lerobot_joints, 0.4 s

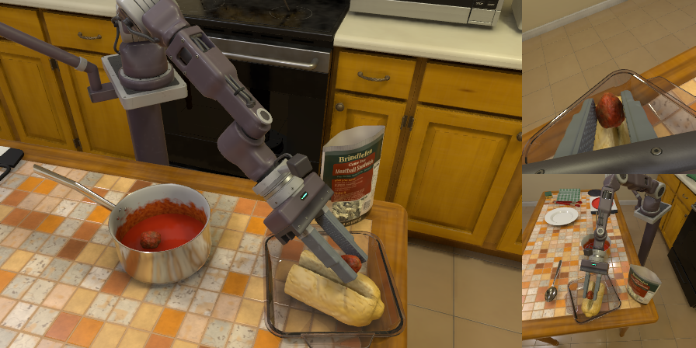R joints 10 64 33 73 42 1 100, 766 133 931, 69 41 -59, 52 -86 0, 31. Camera 1118 -198 1463, -71 35 -61, 44 90 0
{"j1.pos": 10.4, "j2.pos": 64.2, "j3.pos": 33.2, "j4.pos": 72.8, "j5.pos": 42.1, "j6.pos": 0.8, "j7.pos": 99.6, "grip.pos": 28}

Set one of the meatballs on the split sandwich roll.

{"j1.pos": 13.4, "j2.pos": 70.0, "j3.pos": 39.8, "j4.pos": 71.5, "j5.pos": 39.6, "j6.pos": -2.9, "j7.pos": 95.3, "grip.pos": 27}
